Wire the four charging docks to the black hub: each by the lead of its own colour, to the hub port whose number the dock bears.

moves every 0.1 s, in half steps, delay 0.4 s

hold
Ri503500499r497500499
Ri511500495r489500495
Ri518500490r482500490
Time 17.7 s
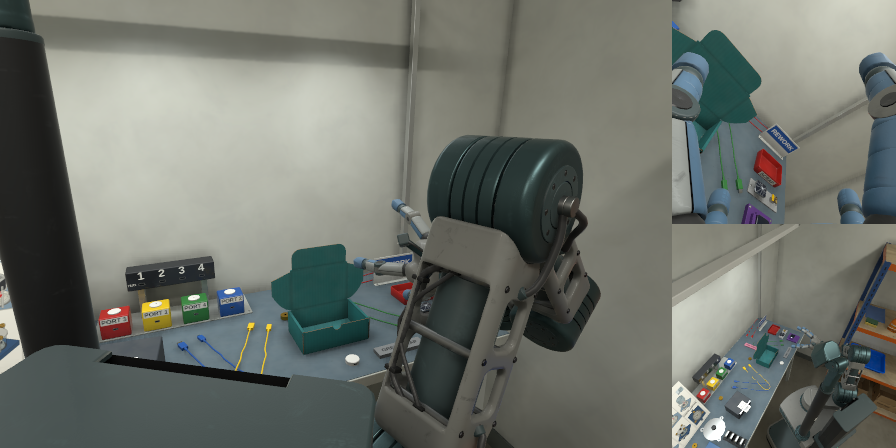C516 R534565432467510594593487534160t500407658i593500658m500593658r407500658e535516331

Ri521500487r479500487
hold
Ri513500491r487500491
Ri508500494r492500494
Ri507500494r493500494
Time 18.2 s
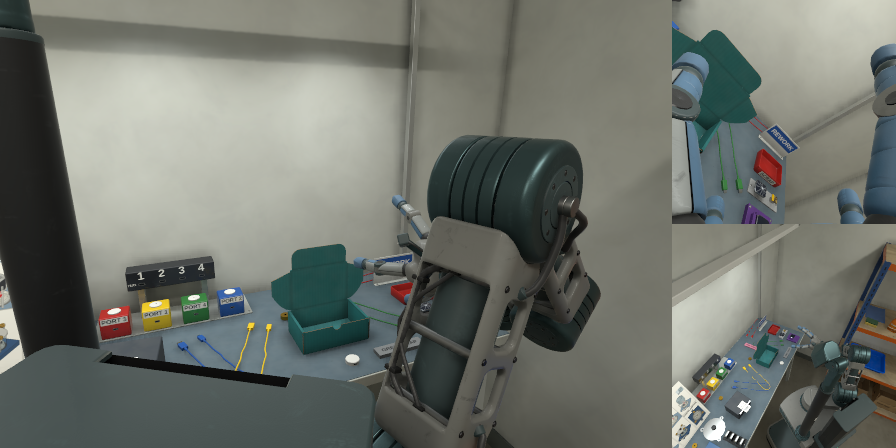C516 R534565432467510594593487534160t500407658i608500650m500593658r392500650e535516331

Rt500501500i502500498m500499500r497500497
Rt500511501i490500508m500497500r495500495
Rt500533506i486500511m500476506
Rt500543505i481500513m500476506r497500497
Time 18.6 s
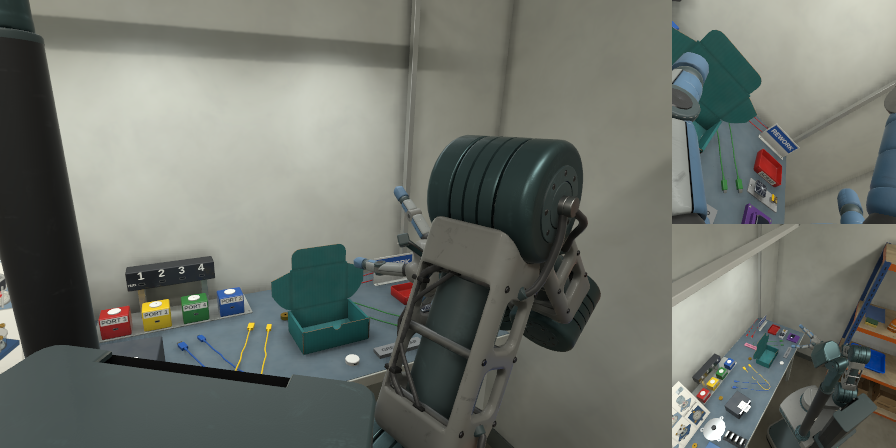C516 R534565432467510594593487534160t500407658i621500641m500593658r379500641e535516331

Rt500543501i478500513m500476505
Rt500540495i478500512m500476502
Rt500529495i477500510m500476501
Rt500518496i476500508m500476499
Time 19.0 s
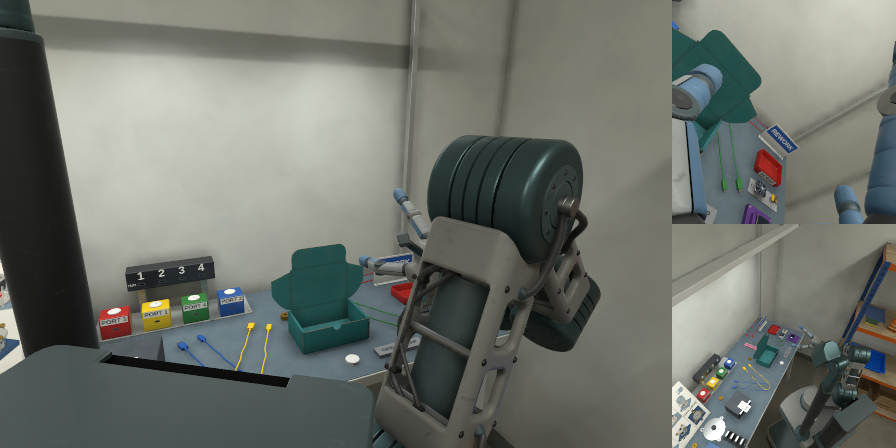C516 R534565432467510594593487534137t500427662i613500648m500583660r375500637e535516331

Ri476500507m500476497
Ri476500505m500477496
Ri475500503m500479495
Ri480500502m500485496
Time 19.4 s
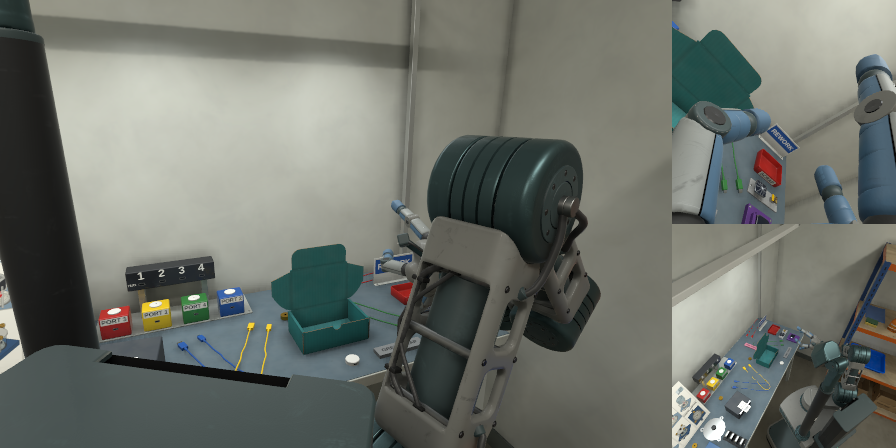C516 R534565432467510594593487534056t500476658i584500662m500551664r374500636e535516331

Ri484500500m500491497
Ri488500499
R494500502496500499500i491500499
R485500505491502497500i492500498
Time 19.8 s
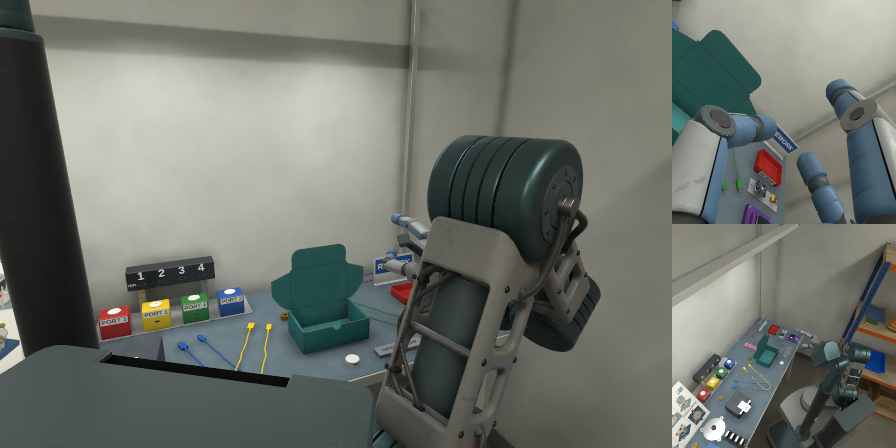C516 R534565432467510594593487534031t500478657i560500667m500528660r374500636e535516331

R464498513481506493500i492500498
R441498519470512490500i493500498
R422498525463516488500i493500497
R410496528459518487500i493500497
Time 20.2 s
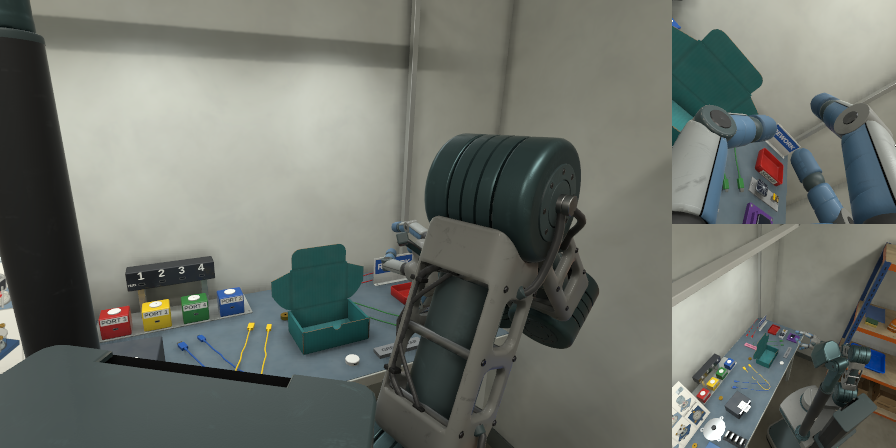C516 R534565432467512594593487534026t500478657i545500667m500522658r374500636e534516330

R405492532459520489500i493500497e507502460
R404490535465520496500i493500497e535500513
R399492534470518498500i493500496e552500562
R402496535474516504500i493500496e564500604
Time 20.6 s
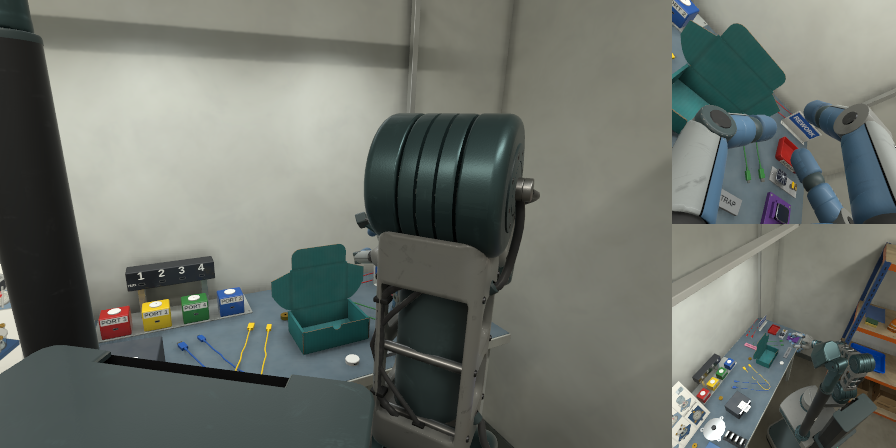C516 R517566437478539589595487529025t500478657i535500664m500522658r374500636e519512316

R402498535479516506500e549500630
R398498536482514509500i497500498e512498634
R388500537483514513500e479498635
R380502539484514515500e457498638
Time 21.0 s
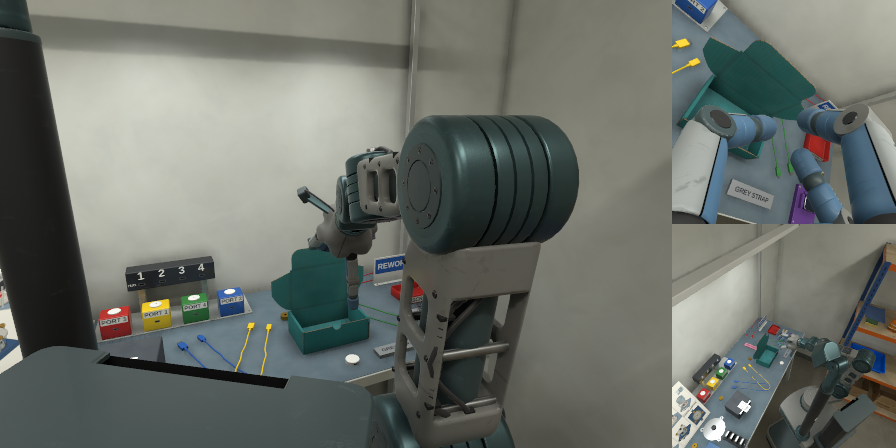C516 R500565443489557581598491520025t500478657i528500660m500522658r374500636e526512321

R376504545486514517500e438500631
R375506543489516518500e422502619
R376514541490516515500e405506601
R378526540491518511500
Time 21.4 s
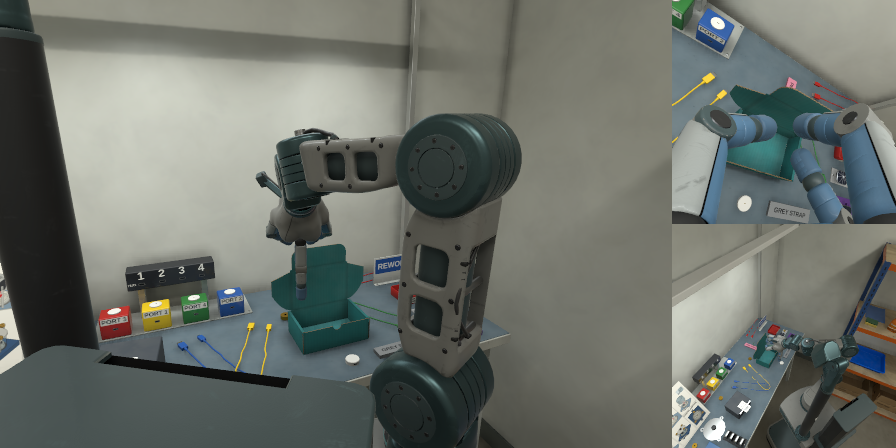C516 R475565452491568573600504509025t500478657i524500658m500522658r374500636e528512355

R382540539490520507500
R385552536490522501500
R390560537488524495500
R394564535488524489500
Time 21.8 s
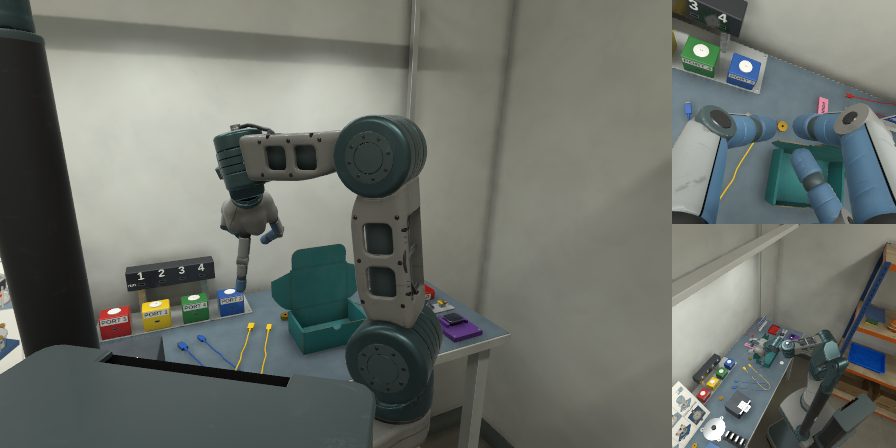C516 R449568461492573568599515495025t500478657i524500658m500522658r374500636e508513378

R405558532489524484500
R422548525489522484500
R446532516492514488500
R469518507496508493500
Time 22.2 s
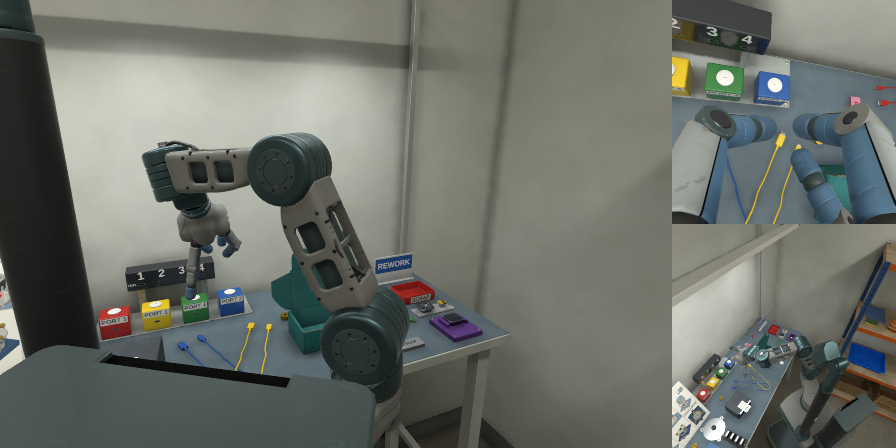C516 R426581469506580560596511476025t500478657i524500658m500522658r374500636e475522394

R488506503
R496502501
R500500500502500499500
hold
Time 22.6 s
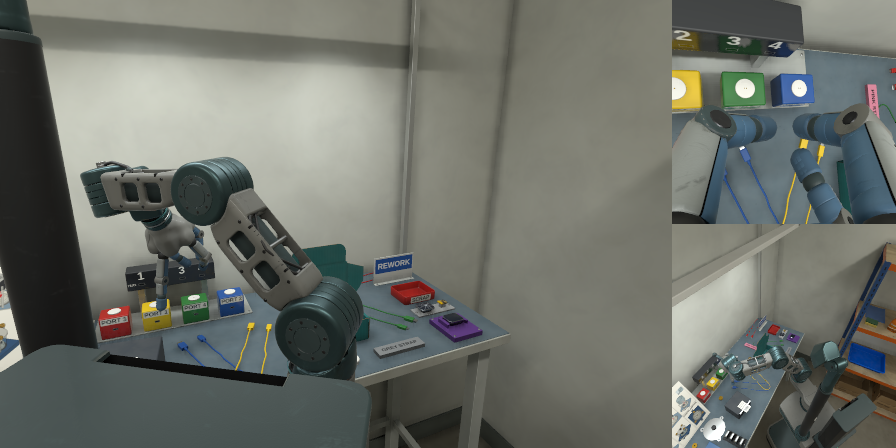C516 R414589473520582553593500464025t500478657i524500658m500522658r374500636e451530402

hold
R508498491493492498500
R515500479486480494500
R522510469476468490500
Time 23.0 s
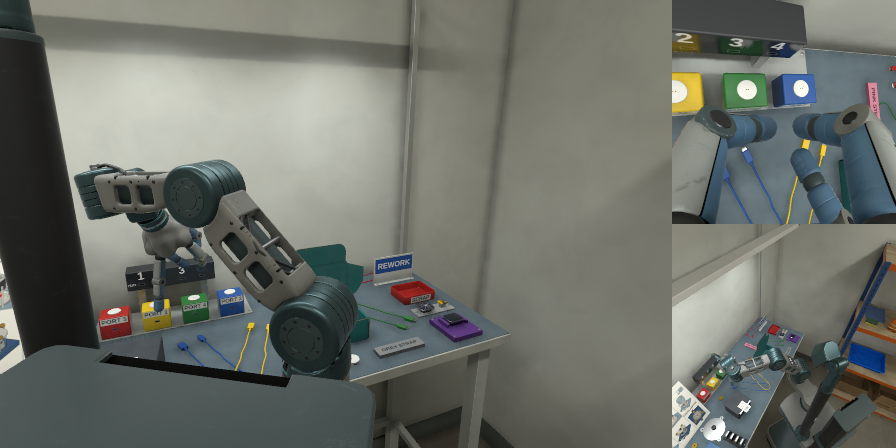C516 R413589473521582553593500464025t500478657i524500658m500522658r374500636e450530402

R525522464470460490500
R521536471468452491500
R516544483467448493500
R510554491465444496500
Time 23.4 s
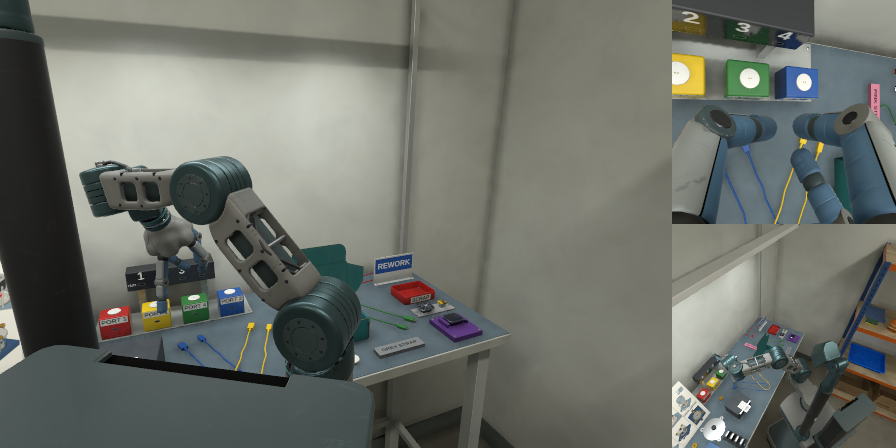C516 R415590469518586548597493477025t500478657i524500658m500522658r374500636e455528401

R507562494466444498500
R508566493469442501500
R507568494472442504500
R505560496475450507500
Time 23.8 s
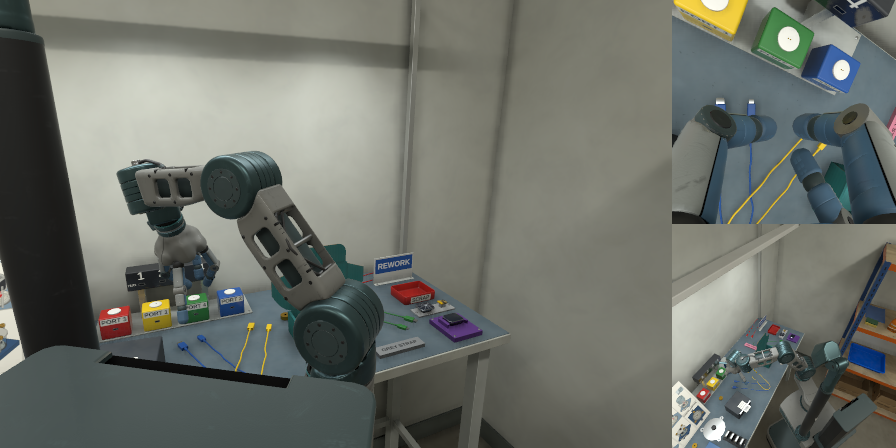C516 R419600464509595531598486517025t500478657i524500658m500522658r374500636e467527403

R505548496479460506500
R504534499487472506500
R502520499493482504500
R500510500495492504500
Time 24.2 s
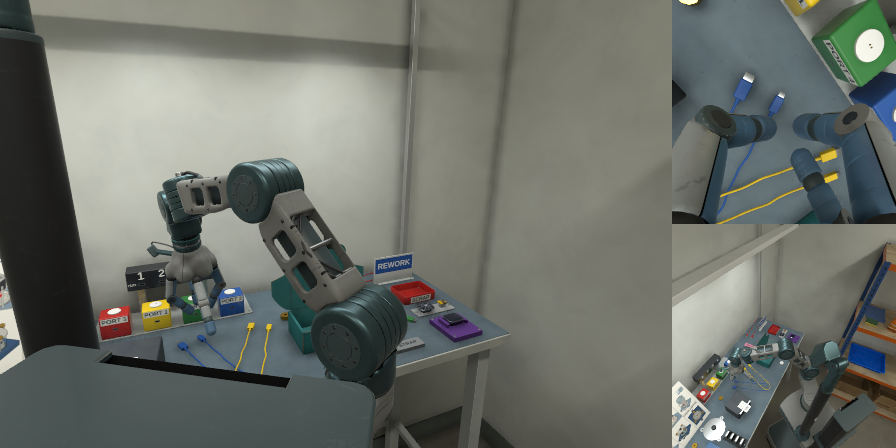C516 R420614462499599513583493556025t500478657i524500658m500522658r374500636e473531408

hold
hold
hold
R501516502500498500500r499500499
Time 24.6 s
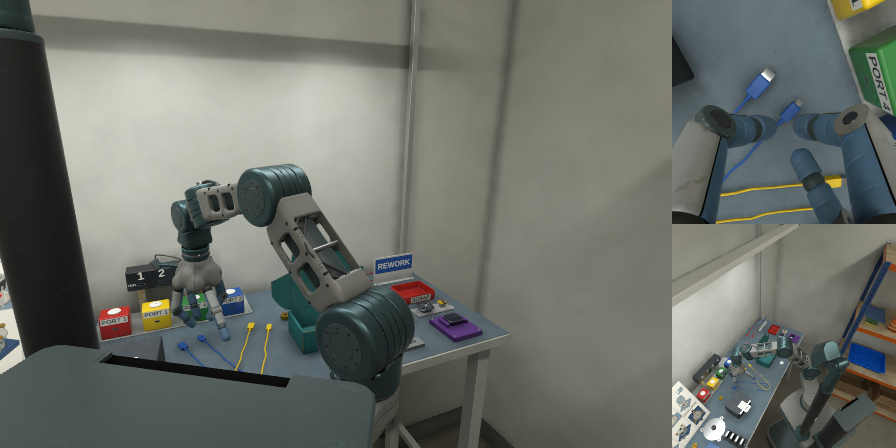C516 R420619461495600506573500568025t500478657i524500658m500522658r374500636e475533412

R501532504
R502542506500496500500
R502542506
R501534504
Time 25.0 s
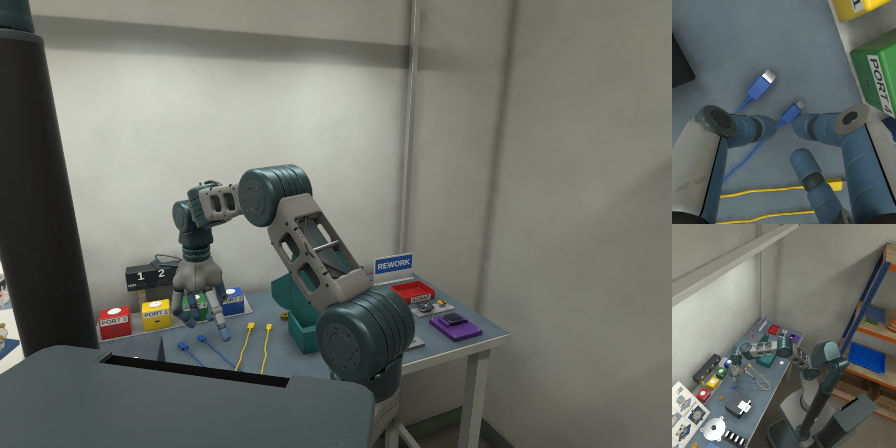C516 R420620461495600505573500568025t500478657i524500658m500522658r374500636e475533412

R500524500
R500516500
R500512500500498500500
R499508502
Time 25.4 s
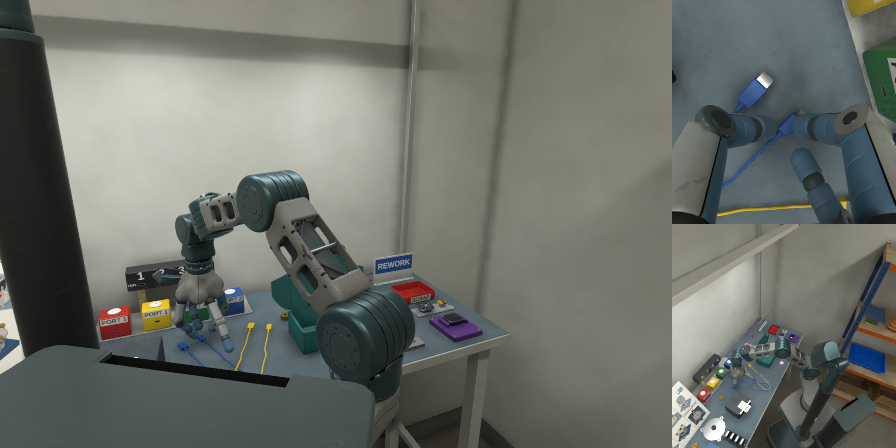C516 R420628463495600505572500569025t500478657i524500658m500522658r373500635e474536414

R497506503
R497504503
R497504503
hold
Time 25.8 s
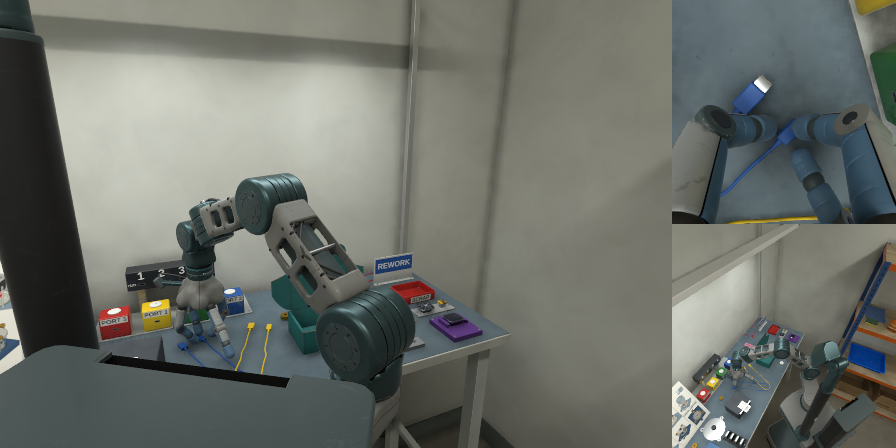C516 R420630463494600506571500570025t500478657i523500657m500522658r373500635e473537415

R498502501
hold
hold
hold
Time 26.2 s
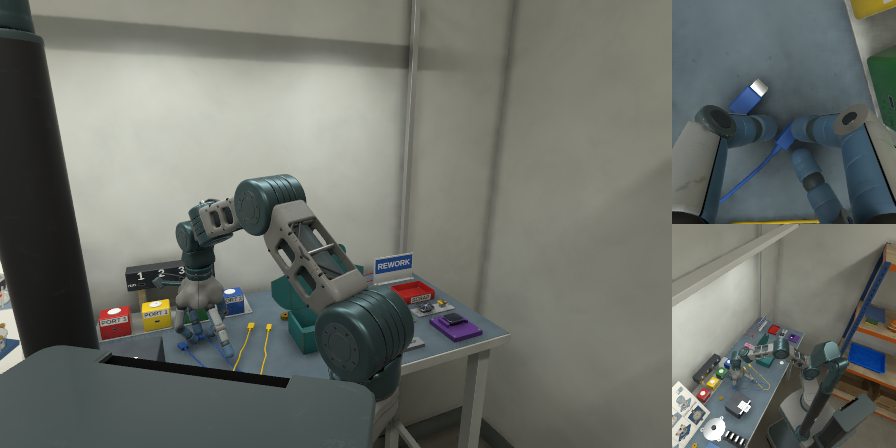C516 R419631464494600505571500570025t500478657i522500656m500522658r373500635e472538415

hold
Rt500503500m500498500
hold
Rm500498500
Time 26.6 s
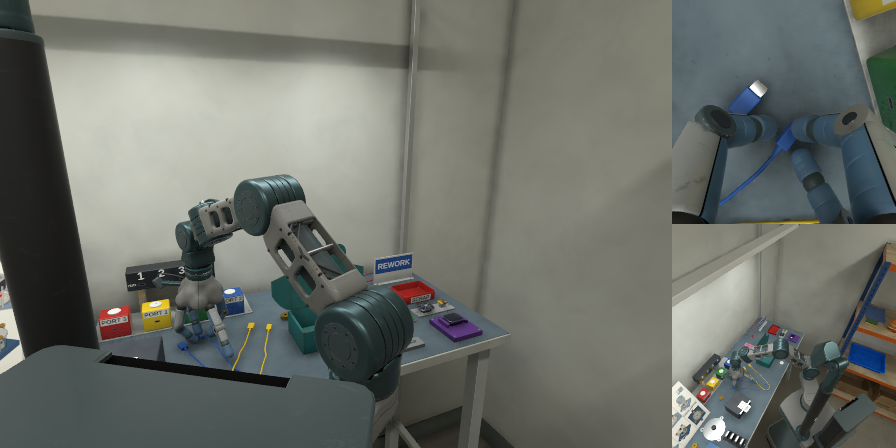C516 R419631464494600505571500570025t500478657i522500656m500522658r373500635e472538415

Rt500503500m500498500
Rt500503500m500498500
Rm500498500
Rt500503500m500498500
Rt500503500m500498500
Rm500498500
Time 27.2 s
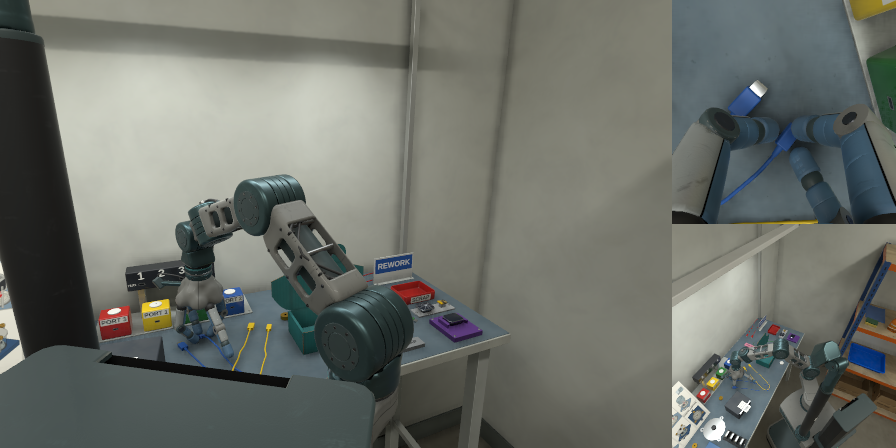C516 R419631464494600505571500570020t500481657i522500656m500520658r373500635e472538415

Rt500503500m500498500
Rt500503500m500498500
Rm500498500
Rt500503500m500498500
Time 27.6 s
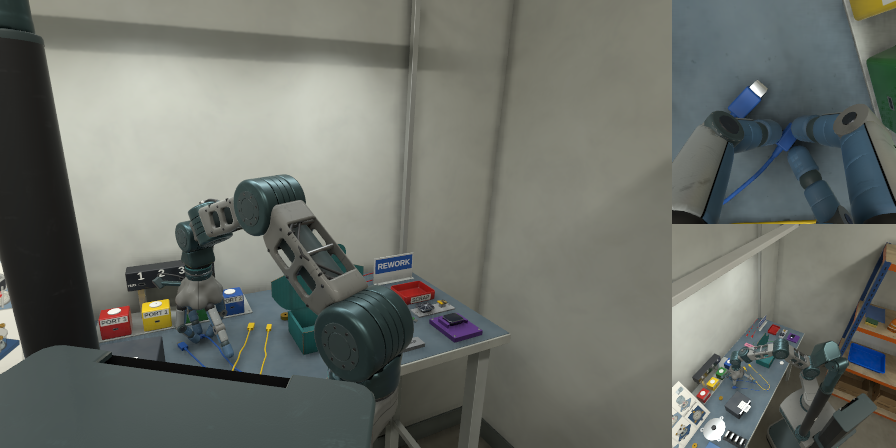C516 R419631464494600505571500570014t500485658i522500656m500518658r373500635e472538415

R500500500t500504500
R505488496t500505499m500498500
R510474491e515492487
R521464479t500499499
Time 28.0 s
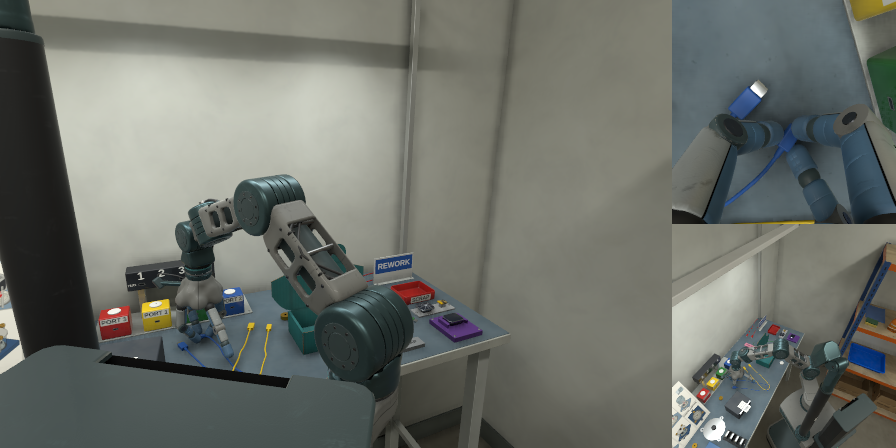C516 R419631463494600505571500570011t500486658i523500657m500516658r373500635e472538415

R530462468t500497500m500497500
R529468471
R521476479t500499499m500496499
R511488488t500502498m500494497
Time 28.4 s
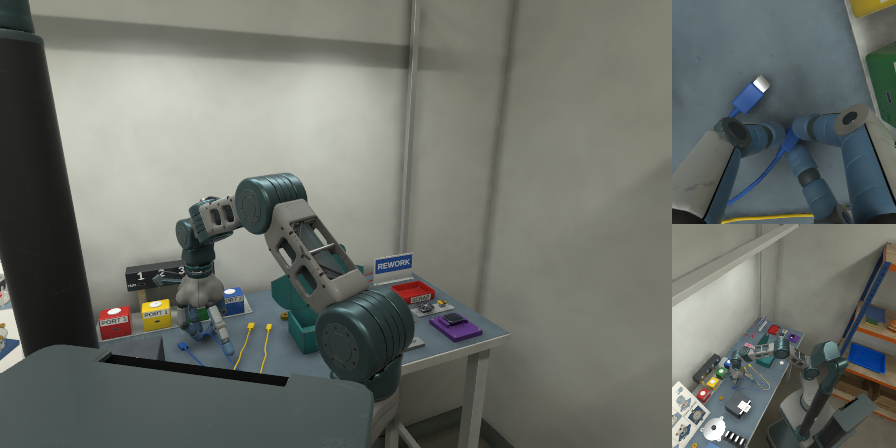C516 R420628463494600505571500570010t500488659i524500657m500517659r373500635e474537414

Rt500504497
Rt500507497m500494497
Rt500505498
R501498502502502499500t500506497i539500507m500488494r503500503
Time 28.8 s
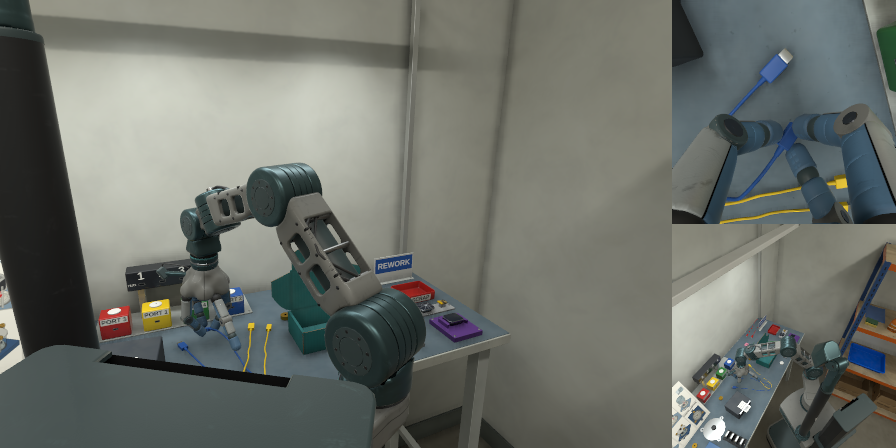C516 R426621457494600506571500570011t500485658i524500657m500515659r373500635e480531408

R504488505507506502500t500519488i595500485m500467478r505500504
R509476510514510506500t500531477i584500488m500453458r506500506
R518462518526516511500t500534473i551500487m500450450r507500506
R522454527534522517500i509500496r507500505
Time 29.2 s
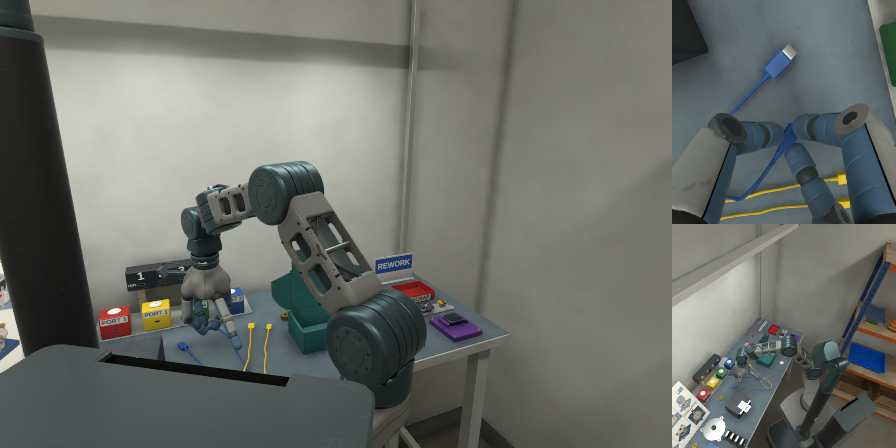C516 R426621456495600505572500570009t500487657i524500658m500515659r373500635e480531408

R530460539540526522500t500532475i495500503m500450450r507500505
R537472549540528524500r507500505
R537488549536526525500i495500502r507500505
R533496547531520522500r507500505
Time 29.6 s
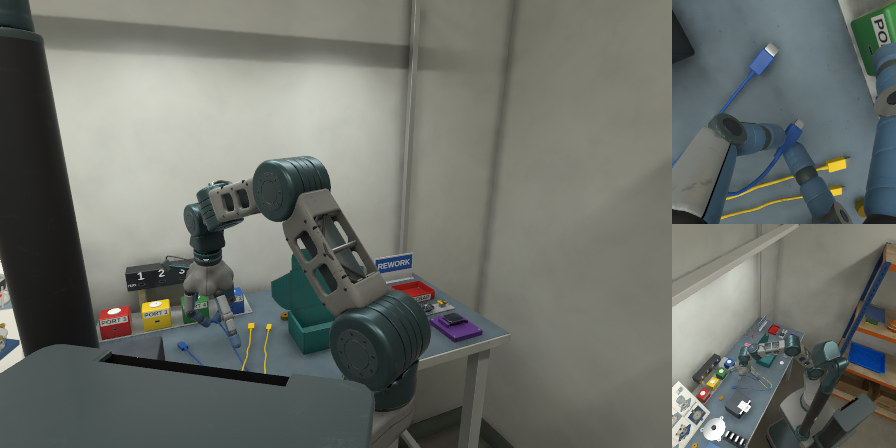C516 R428616459491598517576496564006t500488656i606500651m500513658r379500641e484528403

R525502536523514516500t500532474i497500501r507500505
R517502522516508512500i497500501r507500504
R507502510508504506500r507500504
R503500503t500532475i498500501r508500504
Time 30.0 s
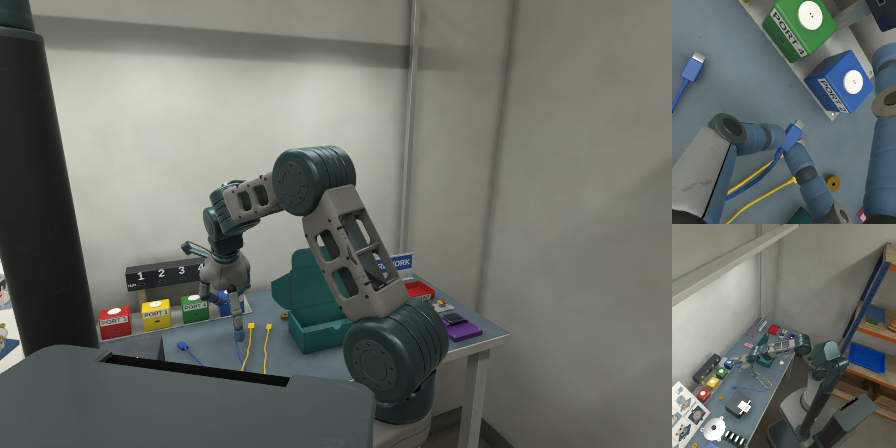C516 R435610469481587546588495546005t500489656i602500654m500513658r387500647e493524394

hold
Rr505500503
Rt500530478i496500502r506500503
Rr507500502
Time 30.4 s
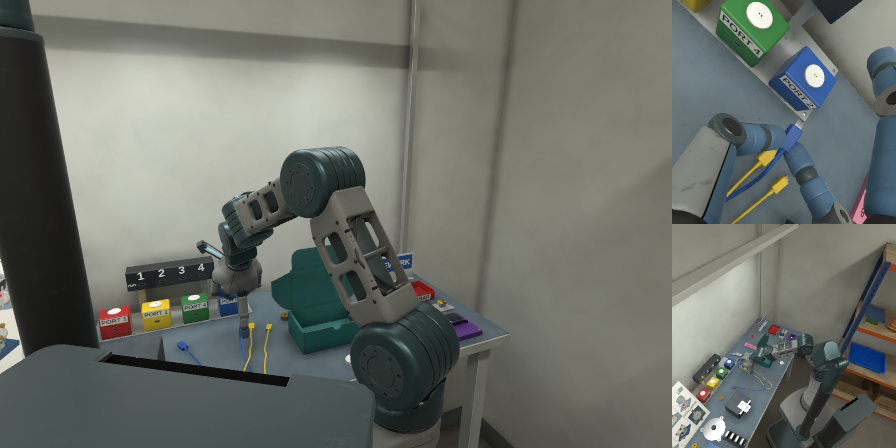C516 R438610475477578558592497539005t500489655i598500655m500513658r396500652e496524392

Rr523500508
Rt500531478r524500507
Rr524500506
Rr524500504
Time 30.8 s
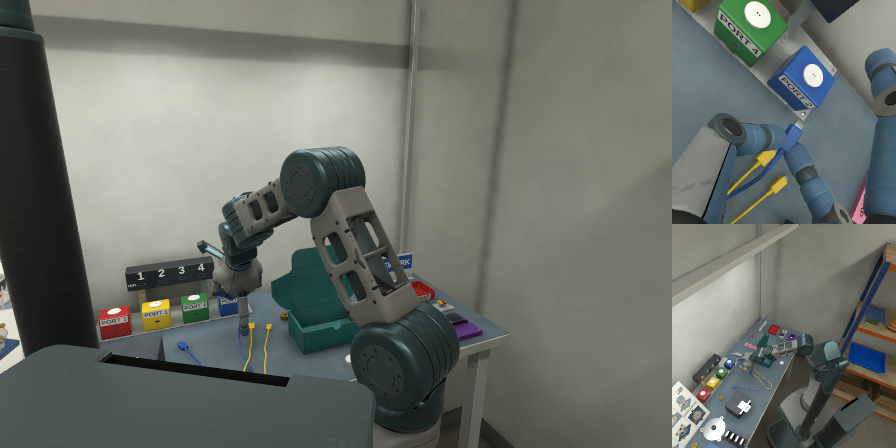C516 R438610475477578558592497539005t500489655i597500656m500513658r401500655e496524392

Rm500450451r524500502
Rr524500501
Rr524500499
hold
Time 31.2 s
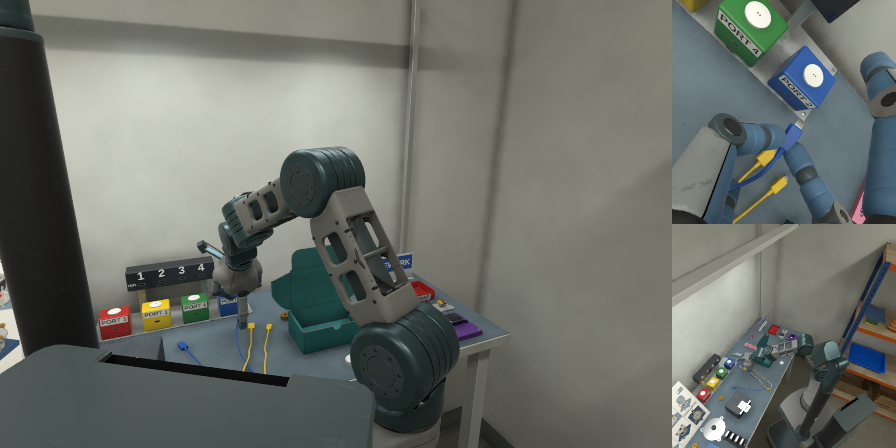C516 R438610475478578558592497539005t500488656i594500657m500513658r427500663e496524392

hold
hold
hold
R494518508499504498500
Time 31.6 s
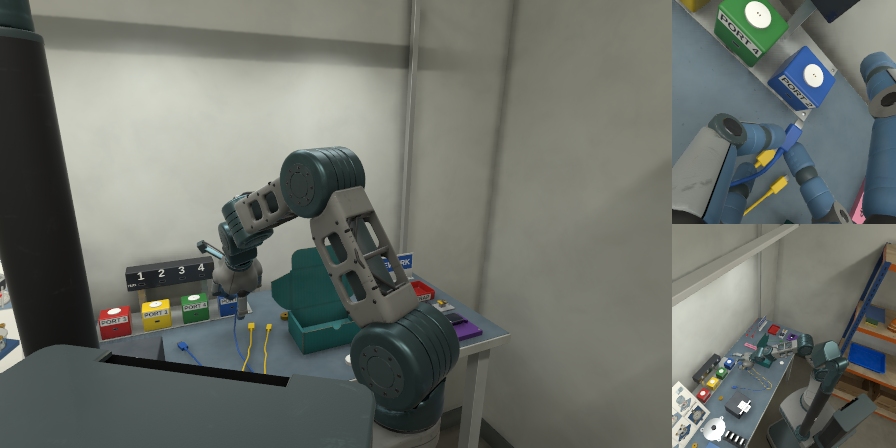C516 R438610475478578558592497539005t500488656i594500657m500513658r451500664e496524392

R489536518499506496500
R485548525498508492500
R485550525500508492500
R487544520500506494500
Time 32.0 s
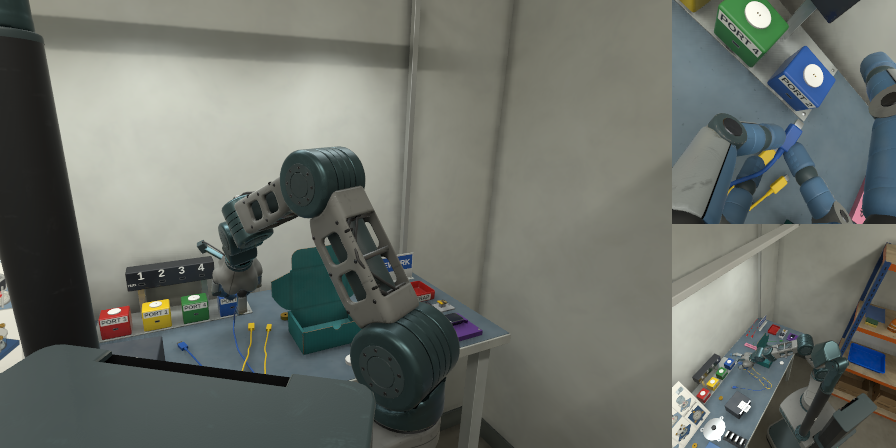C516 R438610475478578558592497539005t500488656i594500657m500513658r460500663e496524392

R490538515501504498500e474530518
R495534510
R496528507500502500500
R497520505r513500496
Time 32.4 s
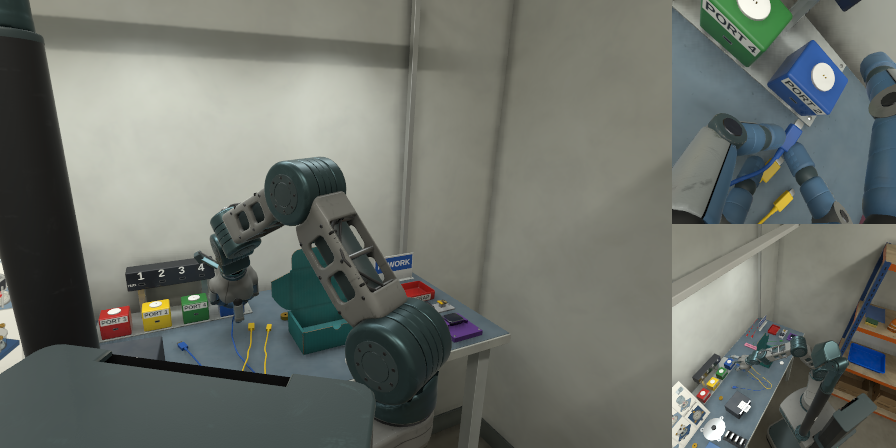C516 R436619480484580558594494534005t500488656i594500657m500513658r460500663e488529398

Rr514500495
R501508502r514500494
Rr511500494
Rr503500497
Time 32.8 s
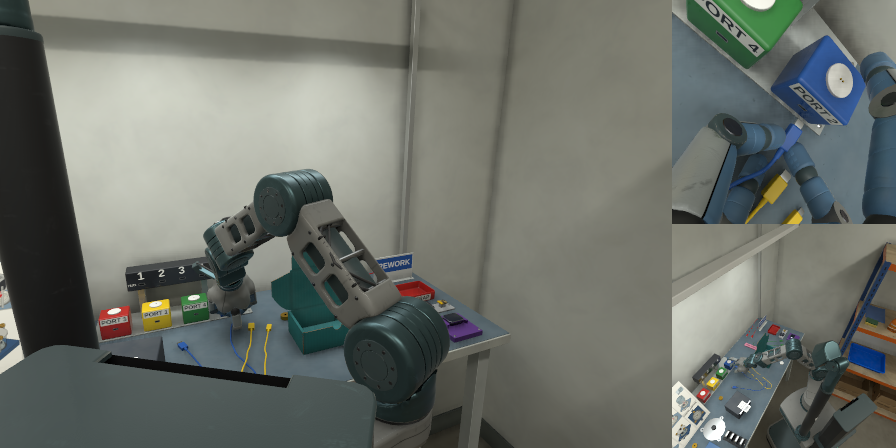C516 R434626482487580558594492532005t500488656i594500657m500513658r466500662e484534402

Rr498500500
hold
R496500507
R494502514
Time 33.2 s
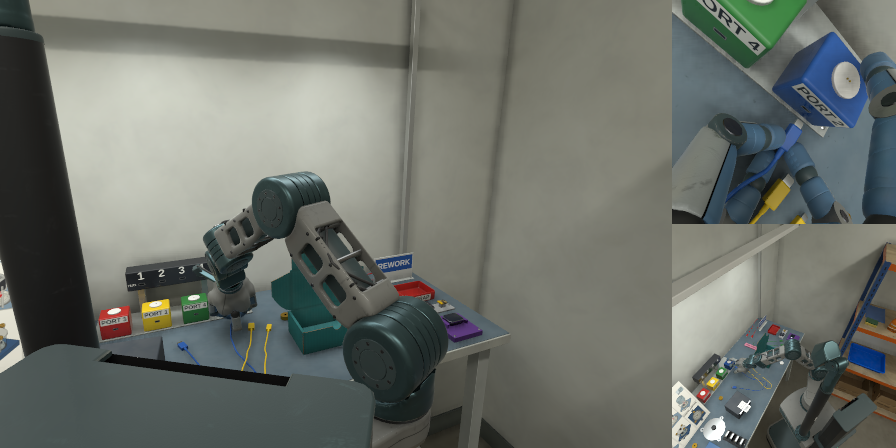C516 R434628483487580558594492532005t500488656i594500657m500513658r479500657e483535402

R494502514
R495500512501500502500
R497498509
R498498507
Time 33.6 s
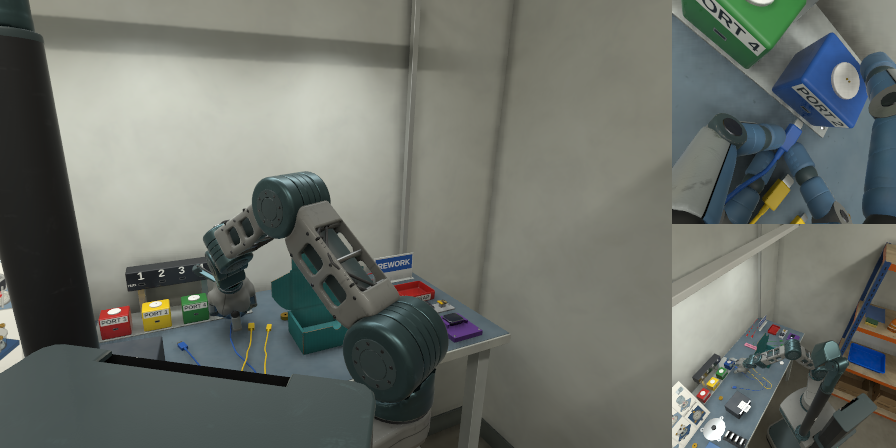C516 R434627483487580558594492532005t500488656i594500657m500513658r477500657e483535403

R497498505
R497496505
R498494507
hold
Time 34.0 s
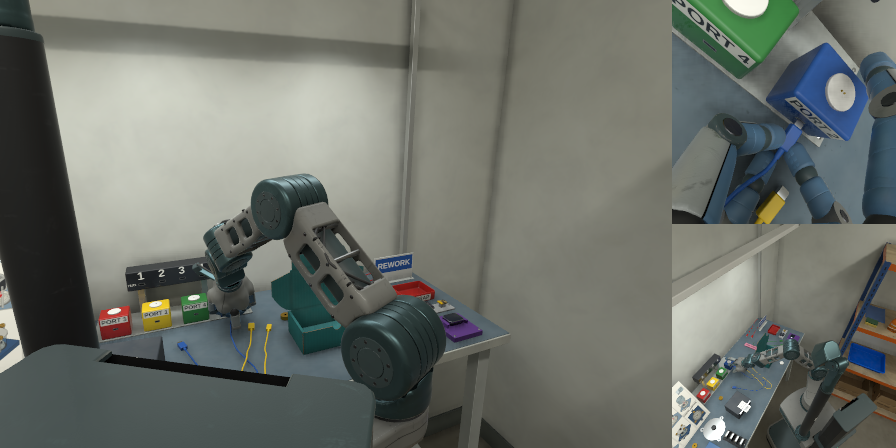C516 R433628486486580558594493532005t500488656i594500657m500513658r477500657e482536404

hold
R497496505
hold
hold
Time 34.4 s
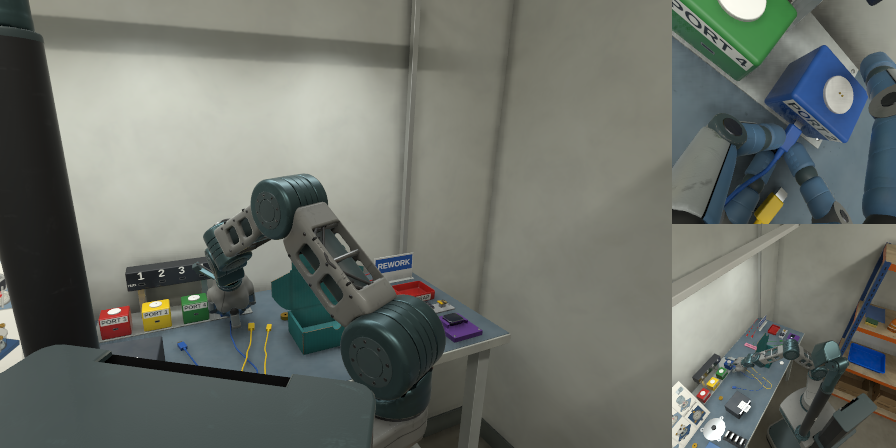C516 R433627486487580558594493532005t500488656i594500657m500513658r477500657e482536405

R497498509
R495498512
R494498514
R494498516
